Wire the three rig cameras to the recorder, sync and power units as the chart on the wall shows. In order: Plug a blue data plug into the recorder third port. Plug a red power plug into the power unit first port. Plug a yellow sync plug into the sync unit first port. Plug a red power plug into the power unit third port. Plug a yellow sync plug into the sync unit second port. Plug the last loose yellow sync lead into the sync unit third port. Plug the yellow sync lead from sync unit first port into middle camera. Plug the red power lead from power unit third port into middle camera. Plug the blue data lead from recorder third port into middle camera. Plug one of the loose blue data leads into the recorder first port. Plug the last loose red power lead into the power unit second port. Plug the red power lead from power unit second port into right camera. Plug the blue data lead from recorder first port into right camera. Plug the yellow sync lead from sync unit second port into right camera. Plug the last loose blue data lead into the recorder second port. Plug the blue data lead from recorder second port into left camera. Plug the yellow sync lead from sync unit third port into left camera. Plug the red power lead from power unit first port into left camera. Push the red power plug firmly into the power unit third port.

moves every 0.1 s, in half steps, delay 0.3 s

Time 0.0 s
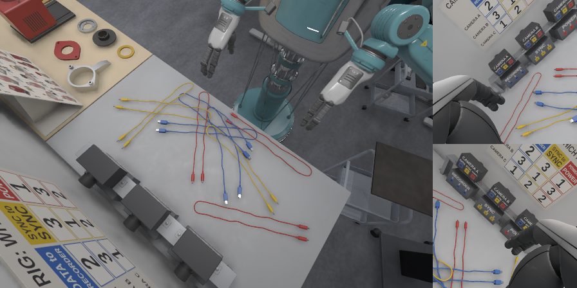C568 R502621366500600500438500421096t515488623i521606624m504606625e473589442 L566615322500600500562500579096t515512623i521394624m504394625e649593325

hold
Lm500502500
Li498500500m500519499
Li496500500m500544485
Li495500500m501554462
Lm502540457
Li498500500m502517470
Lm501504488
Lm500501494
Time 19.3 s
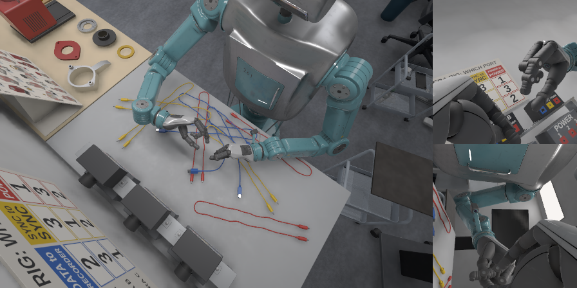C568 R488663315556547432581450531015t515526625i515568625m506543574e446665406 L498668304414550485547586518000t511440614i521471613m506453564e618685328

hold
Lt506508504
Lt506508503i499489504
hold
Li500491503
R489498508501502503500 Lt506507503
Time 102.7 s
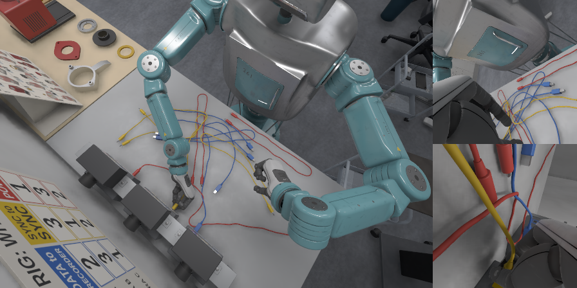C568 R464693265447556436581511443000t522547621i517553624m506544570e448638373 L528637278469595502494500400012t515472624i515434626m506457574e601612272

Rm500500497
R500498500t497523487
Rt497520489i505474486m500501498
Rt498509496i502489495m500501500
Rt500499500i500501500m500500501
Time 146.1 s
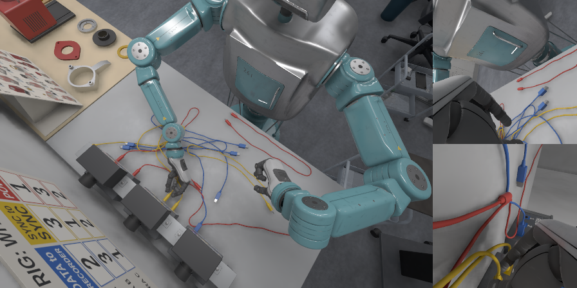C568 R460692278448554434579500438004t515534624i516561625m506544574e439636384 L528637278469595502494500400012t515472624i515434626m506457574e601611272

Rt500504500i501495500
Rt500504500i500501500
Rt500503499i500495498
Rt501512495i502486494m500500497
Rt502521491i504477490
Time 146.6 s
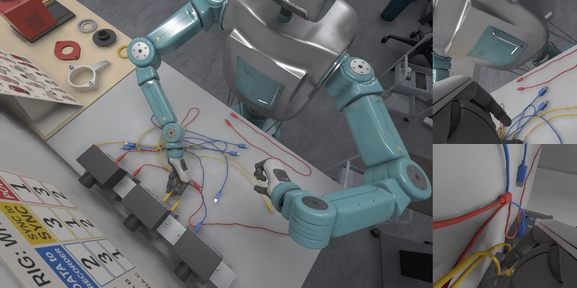C568 R460692278448554434579500438000t515537624i516556626m506544574e439636384 L528637278469595502494500400012t515472624i515434626m506457574e601611272

Rt503523490i505476489m500500497
Rm500500497
Rm500500497
Rm500500497
R498502495502504501500m500500497
R496502489503508504500
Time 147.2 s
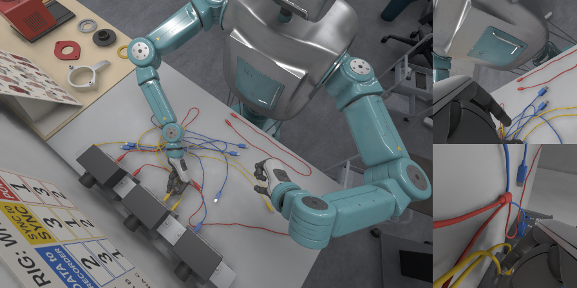C568 R460692278448554434579500438000t515539624i516554625m506544570e439636384 L528637278469595502494500400012t515472624i515434626m506457574e601611272

R495502491m500500497
hold
Rm500500497
hold
Rt503525489i505476488m500501498
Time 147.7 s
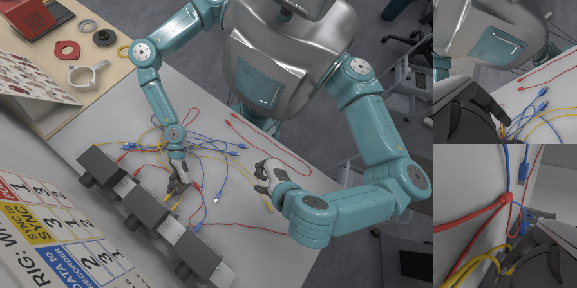C568 R461692277445554436577502436000t515539624i516554625m506544566e440636383 L529637278469595502494500400012t515472624i515434626m506457574e601611272

R491502491503502504500t504529486i506472485
R489504486506502507500i506471484
R487504485504502506500t503530485
Rt502525487i505477487
hold
Rt497499502i499504503m500498512
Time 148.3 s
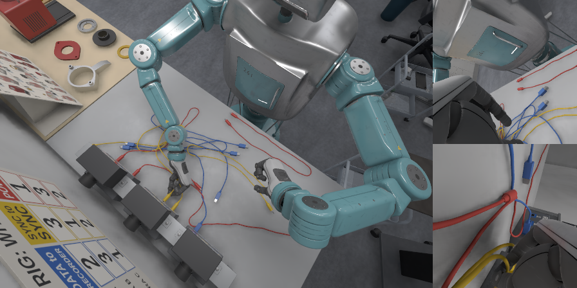C568 R460693276444555438576506436000t517543623i517549623m507545563e441635381 L528637278469595502494500400012t515472624i515434626m506457574e601611272

Rt498500502i500502502
R494496493503496504500t498505499i501496498m500500508
R491496491506492507500t500519492i504481491m500501499
R492496494504492506500t501529485i505473485m500500497
R495496496t501527487i505474487m500500497
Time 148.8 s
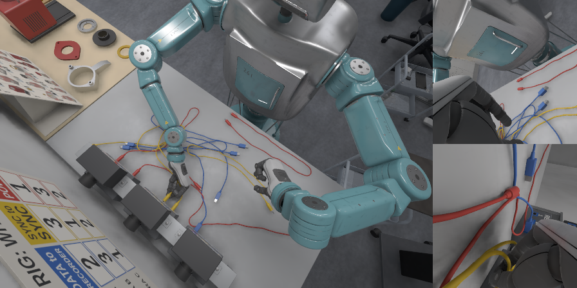C568 R459694276443554438576506436000t517541625i517553626m507543573e441635380 L528637278469595502494500400012t515472624i515434626m506457574e601611272

Rt501526487i505475487m500500497
Rt501525488m500500497
Rm500500497
Rm500500497
Ri505475487m500500497
R495496496503496504500t501524488m500500497
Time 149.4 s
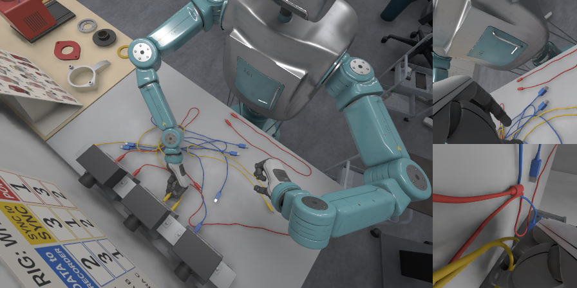C568 R458694275444554437579510439000t518543624i517552625m507544569e441632379 L528637278469595502494500400012t515472624i515434626m506457574e601611272

R491496491506492507500i505476488
R491496491t500524489m500501498
R494496495501498503500t500523489
hold
hold
R496494498500500500500
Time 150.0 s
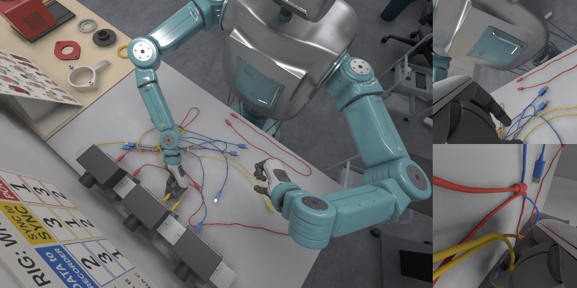C568 R457694274445554436580514442000t518543624i517552625m507544564e442629377 L528637278469595502494500400012t515472624i515434626m506457574e601611272

hold
R494496495503498504500
R491496491506494507500
R491496491
hold
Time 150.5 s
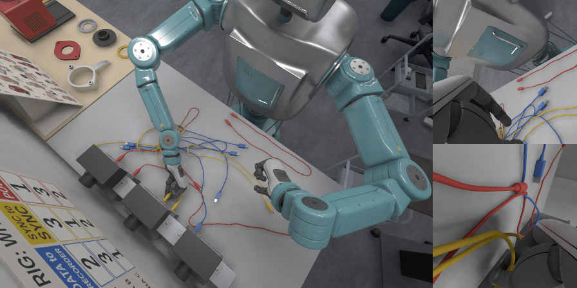C568 R457694274445554437581515443000t518543624i517552625m507545563e442628377 L528637278469595502494500400012t515472624i515434626m506457574e601611272

hold
hold
R497496496500502500500
R499496497498504499500
hold
hold
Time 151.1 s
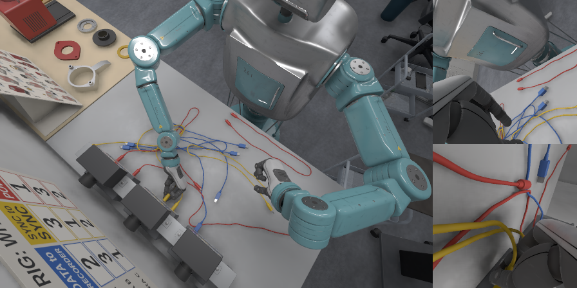C568 R456694273445554436582519445000t518544624i517552625m507545563e443625374 L528637278469595502494500400012t515472624i515434626m506457574e601611272

Rt500518492i504480491
Rt500507497i502492497
Rt500499500i500501500
Rt500499500
Rt499499500i499501500
Rt499498500i499501500
Rt499495500i499504499m500500501
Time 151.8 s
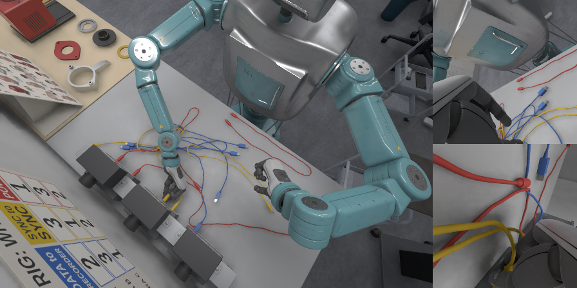C568 R456694273444554437581518444000t519542624i517554626m507545563e443626375 L528637278469595502494500400012t515472624i515434626m506457574e601611272

Rt498487500i499511499m500498504
Rt497488500i499513498m500499507
Rt498492500i499509499m500500504
Ri500502500m500500502
Rt499500500i500499501m500500502
Rt499500500i500498501
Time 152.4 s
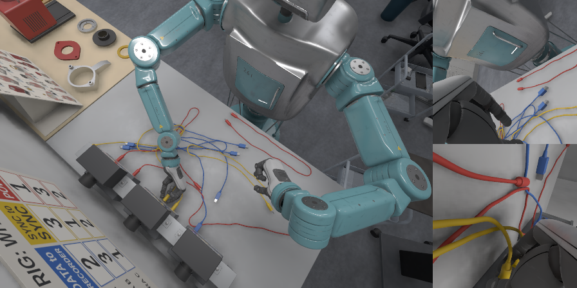C568 R456694273444554437581518444005t517533624i516561625m507544566e443626374 L528637278469595502494500400012t515472624i515434626m506457574e601611272

Rm500500502
Rm499500502
Rm499500502
Rm500500502
Rm500500502
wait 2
R506498507495502496500
R511496514492504489500
R511494519491504487500
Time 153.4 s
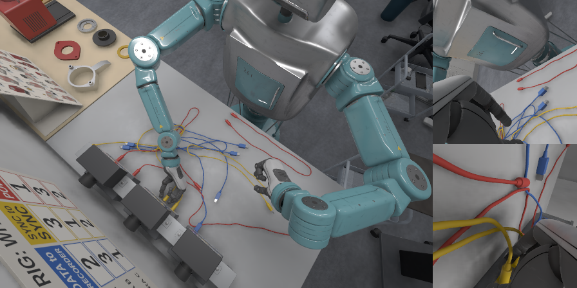C568 R456694273444554437581518444011t515528624i515565625m506543573e443626374 L528637278469595502494500400012t515472624i515434626m506457574e601611272

R514492518491504487500
R515492516490504489500
R511492514490504489500
R506494510493504492500
hold
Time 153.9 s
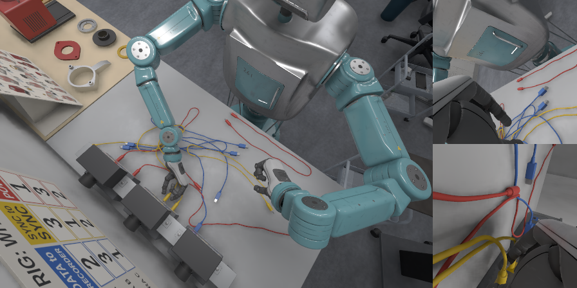C568 R459693276447555435580507441011t515528624i515565625m506543574e440632381 L528637278469595502494500400012t515472624i515434626m506457574e601611272

R500500500500500500500
hold
hold
R500500500500502500500t500502500i500498500
R501500498t500504500i500496500
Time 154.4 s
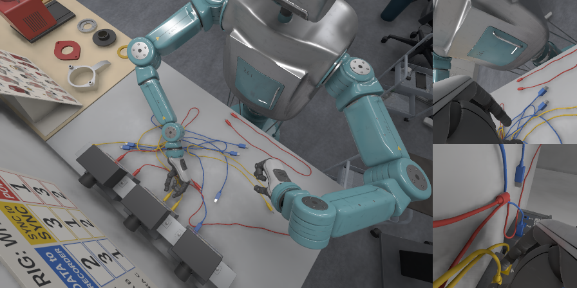C568 R460691278448554434579500439011t515528624i515565625m506543574e439636385 L528637278469595502494500400012t515472624i515434626m506457574e601611272

Rt500504500i500495500
Rt500504500i500495500
Rt500504500i501495500
Ri501495500
Rt500504500i501495500
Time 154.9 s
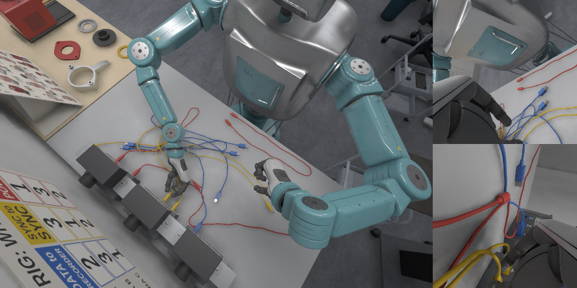C568 R461691278448555434578500438005t515532624i515561625m506543574e439636384 L528637278469595502494500400012t515472624i515434626m506457574e601611272

Rt499504500i500495500
Rt500504500i500499500
Rt500503499i500495498
Rt501512495i502486494m500500498
Rt502522491i504476490m500500497
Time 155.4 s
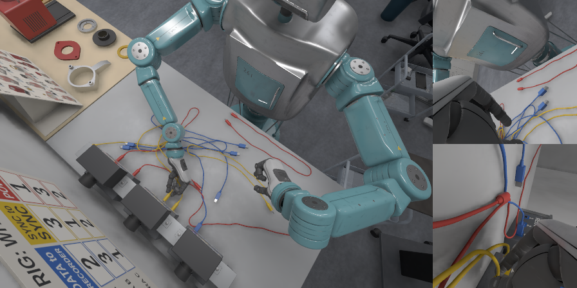C568 R461691278448555434578500438000t515536624i516556626m506543574e439636384 L528637278469595502494500400012t515472624i515434626m506457574e601611272

Rt503524490i505475489m500500497
Rm500500497
Ri504476488m500500497
Rt503524490m500500497
Rm500500497
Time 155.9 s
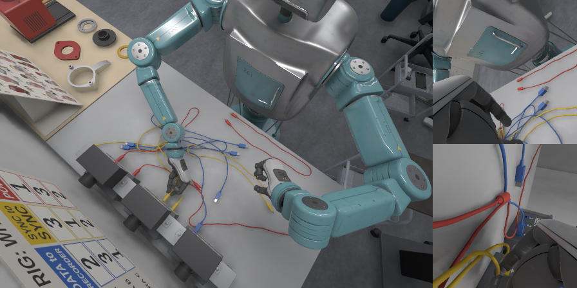C568 R461691278448555434579500438000t515538624i517553626m506543571e439636384 L528637278469595502494500400012t515472624i515434626m506457574e601611272

hold
Rm500500497
R497500501
hold
Rm500501498
R498500499
hold
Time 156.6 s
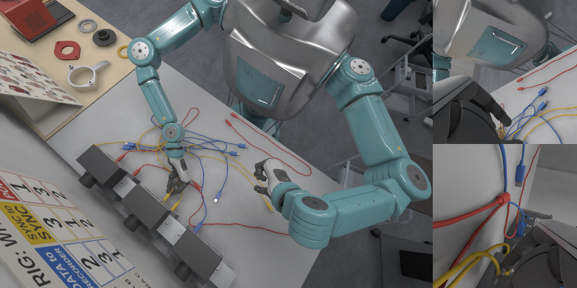C568 R461691278448555434579500438000t515538624i517553626m506543565e439636384 L528637278469595502494500400012t515472624i515434626m506457574e601611272

R497500496500502500500
R495500491501506503500
R494500488503506504500
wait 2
R492498494
hold
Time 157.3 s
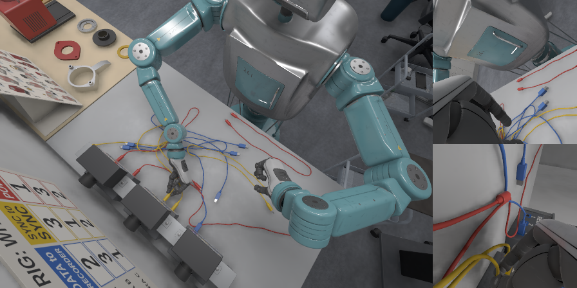C568 R461692277446555436577502436000t515538624i517553625m506545563e440636383 L528637278469595502494500400012t515472624i515434626m506457574e601611272

R491498491501500503500t504532484i506469482
R486498487504498506500t504533483i506467481
R484498486505498509500t504534483i506467480m500501500
R485498489502498505500
hold
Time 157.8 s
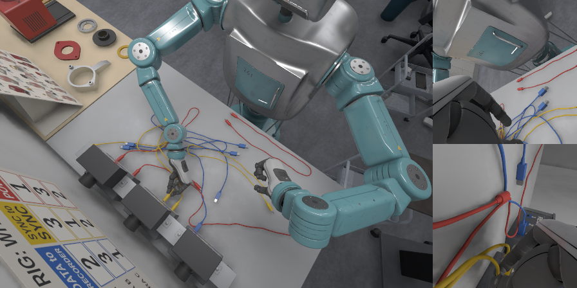C568 R461691277446555437577503437000t515538624i517553625m506544563e440635382 L528637278469595502494500400012t515472624i515434626m506457574e601611272

hold
hold
R484500488502498505500t505538479i507463476
R481500484504496506500t505538478i508462475
R481498484502498505500t505539478
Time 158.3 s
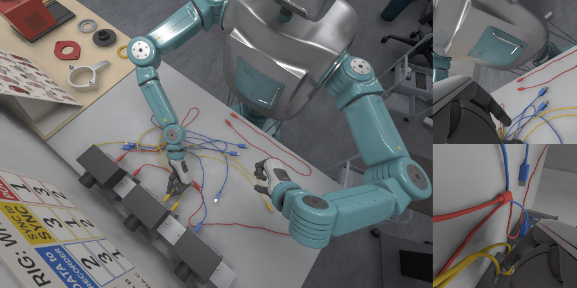C568 R461691277446555437578506438000t515538624i517553625m506545563e440633381 L529637278469595502494500400012t515472624i515434626m506457574e601611272

hold
hold
R488498492495504497500
R492500494492508494500
R495500497491510491500
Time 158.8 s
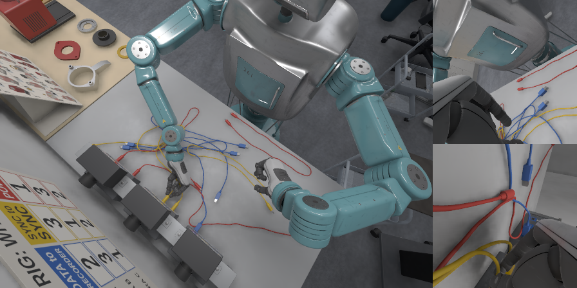C568 R460691276446555437579509440000t515539624i517553625m506545563e440630379 L529637278469595501494500400012t515472624i515434626m506457574e601611272

R496500498491508491500
R496500498
R496500498498502499500
hold
hold
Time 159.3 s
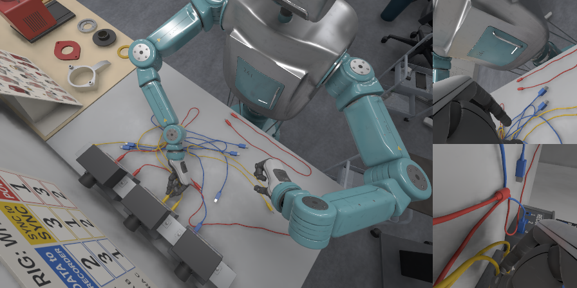C568 R460691276446555436576500435000t515539624i517553625m506545563e440636383 L528637278469595502494500400012t515472624i515434626m506457574e601611272

R500500500500500500500
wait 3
R498500499t506537480i508463477 L494502493496490503500
R496500498t503523489i504478488m500498503 L489504486493480506500
Rt501501498i500501498m500496506 L491508482488468507500
Rt500490501i498512500m500499509 L492512483485456508500
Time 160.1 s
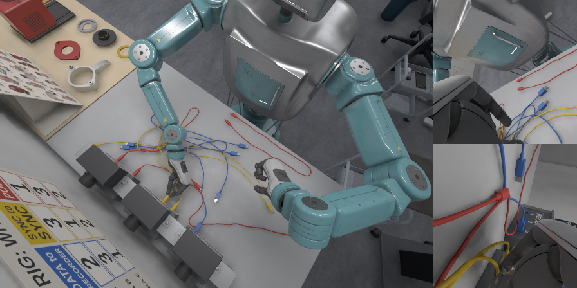C568 R460691276446555436576500435000t515539624i517553625m506545563e440637383 L528637278469595501495500400012t515472624i515434626m506457574e601611272

Rt501488501i498513500 L496516485483446512500
R501498503t500489501i498512500 L500522487481442513500
R512488517t500496500i499504500m500500502 L502526487481442513500
R520472536501502498500m500500502 L503526488479442512500e558500518
R523456559505504494500t500501500i500498500 L504528491479440512500e545498517
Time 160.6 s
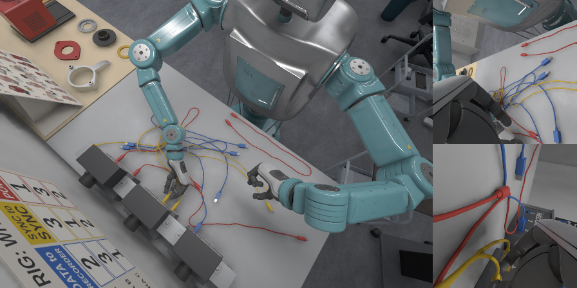C568 R459691276445555437576500435006t515531624i516562625m506543572e440637383 L526640273466592480528489405012t515472624i515434626m506457574e611612273

R514448578510506487500 L505528494481440513500e535500514
R502448589514508484500 L507528494481442513500
R489450592517508484500 L507528494481442513500
R476454593518508482500 L507530494479440512500
R467456593518510482500 L505530494479438512500
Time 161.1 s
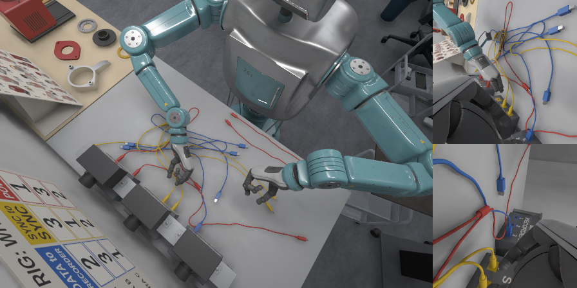C568 R464682290447561441574499432012t515528624i515566625m506544574e434631390 L528647269479580444578479441012t515472624i515434626m506457574e624613278

R458460593517510484500 L505528494478438514500
R453462590515508483500e486440595 L505528494478440514500
R449464589516508481500 L507528494480440515500e427530481
R445466587518510482500 L507526494480440515500
R441468587517510484500 L506524496479444512500
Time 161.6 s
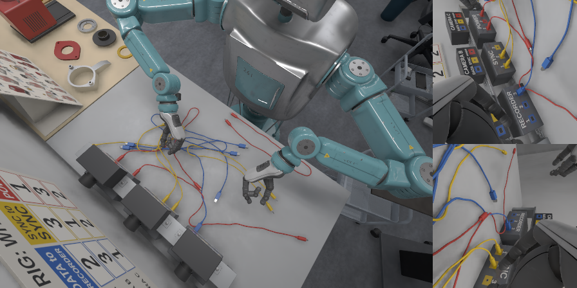C568 R457671313452575454568498427012t515528624i515566625m506544574e426616411 L530654267504568427598482489012t515472624i515434626m506457574e620618276

R437470585517508484500 L506526496482450509500
R436472583516508481500 L512532494486462507500
R435472582516510481500 L522544495491474505500
R433474581517510484500 L537566496495486502500
R432474578514508484500 L549584499e539532512
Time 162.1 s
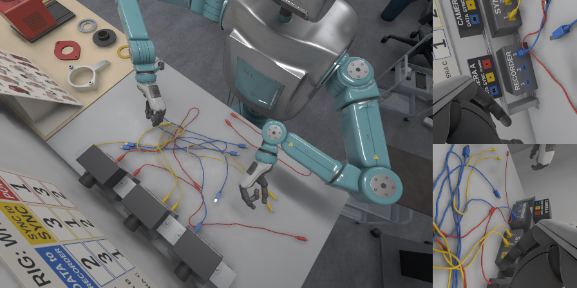C568 R442662339463588470562499421012t515528624i515566625m506544574e427606438 L534661265537556426590497544012t515472624i515434626m506457574e600627273

R438478570510504487500 L555590506e545528512
R448484557 L551582513
R468492534504502497500 L541568515
R488496512 L531550515
L517526510
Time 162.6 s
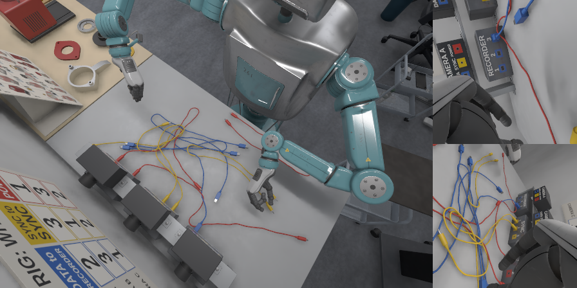C568 R426656360474595481557499418012t515528624i515566625m506544574e433610456 L545681266543554428586500552012t515472624i515434626m506457574e604636275

L507508503
hold
hold
L503516493
L505532489
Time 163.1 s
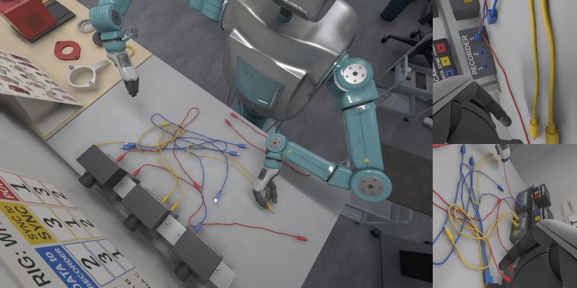C568 R423655363475595483556500417012t515528624i515566625m506544574e434611459 L551689268543554428586500552012t515472624i515434626m506457574e609640278

L504536491
L502530496502500501500
L500522500
L500514500
hold
